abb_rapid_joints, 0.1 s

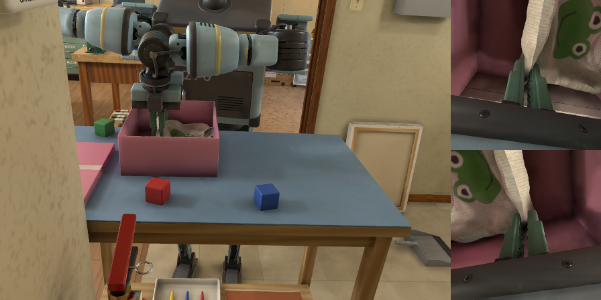R joints 134 34 -96 133 95 -84 89, 359 -105 66, 8 1 -100, 16 -99 1, 7. L joints 127 -2 -93 77 103 -89 -93, 473 -87 64, -9 -1 -100, -16 99 0, 6. Torso joints 365. Base. Camera 1311 146 434, -90 -7 -43, -10 99 5
T_ROB_R: MoveAbsJ [133.8,34.1,-96.0,133.2,95.0,-83.8,89.0], vmax, fine, tool0;
T_ROB_R: g_MoveTo 6.7;
T_ROB_L: MoveAbsJ [127.1,-2.0,-93.0,76.7,102.6,-89.0,-92.6], vmax, fine, tool0;
T_ROB_L: g_MoveTo 6.3;
Set_torso [365.4];
Set_base [0.0,0.0,0.0];

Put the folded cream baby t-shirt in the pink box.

T_ROB_R: MoveAbsJ [132.8,36.4,-97.0,134.1,93.3,-83.6,87.8], vmax, fine, tool0;
T_ROB_R: g_MoveTo 5.3;
T_ROB_L: MoveAbsJ [126.1,-4.2,-93.3,74.1,101.7,-88.5,-93.1], vmax, fine, tool0;
T_ROB_L: g_MoveTo 4.2;
Set_base [0.0,0.2,0.0];
